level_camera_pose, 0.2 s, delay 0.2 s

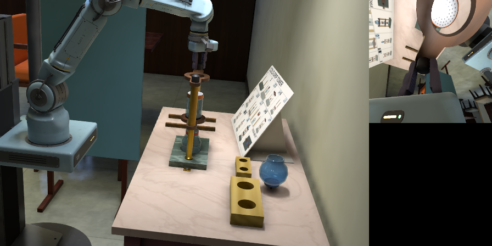R 71 386 1653, 0 100 0, -82 0 -58, 25. Camera 702, 3 35 94, 100 -7 0
R518596663500600500418500442025

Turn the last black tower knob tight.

R517597665500600500400500505000
